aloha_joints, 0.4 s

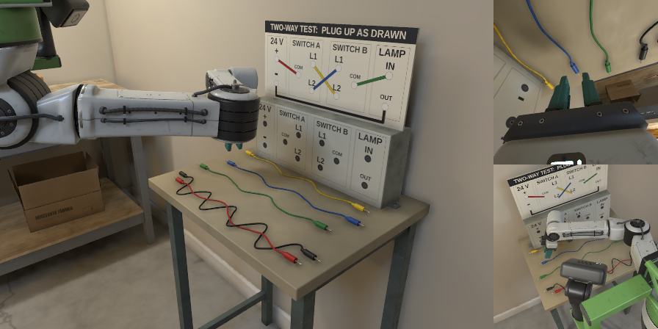R joints 30 83 -90 95 87 -71 -12, 916 178 82, 8 34 -94, -97 23 0, 26. Torso joints 404. Base. Camera 249 -712 499, 58 71 -40, 77 -63 -2
[0.527, 1.448, -1.573, 1.663, 1.524, -1.234, -0.213, 0.28, 0.404, 0.000, 0.000, 0.000]

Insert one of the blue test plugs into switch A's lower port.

[0.423, 1.415, -1.561, 1.488, 1.592, -1.274, -0.538, 0.28, 0.404, 0.000, 0.000, 0.000]
